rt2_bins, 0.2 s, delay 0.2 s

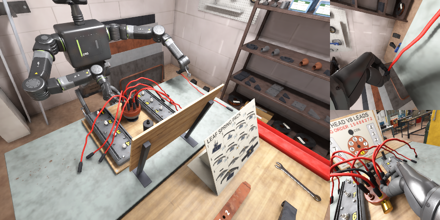R 513 -35 165, 58 54 -61, 71 -71 4, 5, tips 15 34 124, 15 62 125, 7 45 63, -11 43 56, -22 42 51. L 389 588 71, -64 -6 -77, -3 -99 10, 3, tips 15 -33 124, 16 -58 125, 7 -45 63, -10 -42 56, -22 -42 51. Base. Camera 1198 -338 764, -53 50 -68, 66 75 5

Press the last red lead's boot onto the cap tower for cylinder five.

0 121 121 136 127 128 128 221 128 125 128 128 131 127 128 128 130 128 127 130 128 128 128 127 123 152 104 110 129 255 128 128 128 128 128 128 128 128 128 128 128 128 128 128 128 128 128 128
